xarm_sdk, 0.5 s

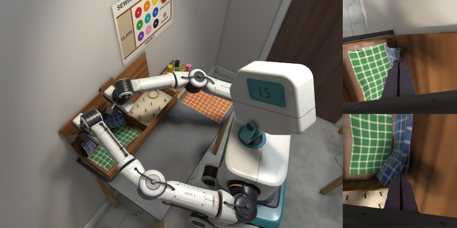R 673 -21 168, 40 -10 -91, 89 -22 41, 2. L 716 144 166, 40 -10 -91, 88 -22 41, 2. Base. Camera 202 528 1107, 19 -55 -81, -94 -34 1
right.set_servo_cartesian([672.6, -20.7, 168.0, 155.9, 0.0, 76.2])
right.set_gripper_position(14)
left.set_servo_cartesian([716.4, 144.0, 166.2, 155.5, 0.0, 75.9])
left.set_gripper_position(13)
base.move(0.0, 0.0, 0.0)

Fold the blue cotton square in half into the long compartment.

right.set_servo_cartesian([681.8, -24.0, 142.4, 155.4, 0.2, 76.2])
right.set_gripper_position(33)
left.set_servo_cartesian([725.1, 142.2, 141.2, 155.2, 0.1, 76.3])
left.set_gripper_position(24)
